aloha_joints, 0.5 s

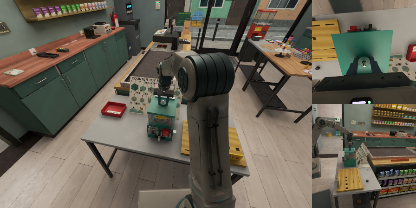R joints -11 25 -2 94 1 60 22, 579 90 235, 3 0 -100, 23 97 1, 35. Torso joints 518. Base. Head -1 41. Camera 7 149 734, 75 -2 -66, -3 -100 0
[-0.196, 0.439, -0.034, 1.636, 0.017, 1.039, 0.391, 0.32, 0.518, 0.000, 0.000, 0.000, -0.025, 0.724]

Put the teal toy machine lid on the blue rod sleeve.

[-0.208, 0.442, -0.031, 1.639, 0.011, 1.031, 0.399, 0.23, 0.518, 0.000, 0.000, -0.002, -0.028, 0.725]
